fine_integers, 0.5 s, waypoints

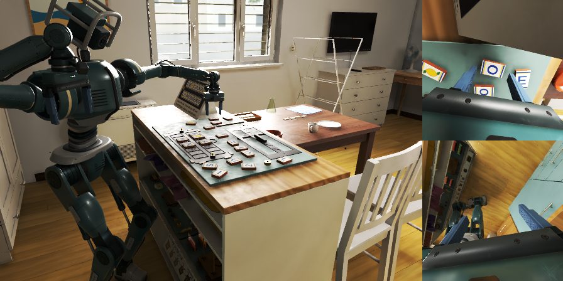R 301 -361 297, 0 0 -100, 0 -100 0, 110. L 349 603 56, 0 -1 -100, 79 62 -1, 68. Base. Camera 966 -964 522, -35 87 -36, 93 37 0
30108,-36099,29711,-31408,24,-12,11000,34938,60257,5631,13750,28225,-143,6819,0,0,0

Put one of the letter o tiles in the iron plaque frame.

30128,-36110,29698,-31412,24,-9,11000,34977,60126,2881,13882,28161,-79,6819,5,2,0
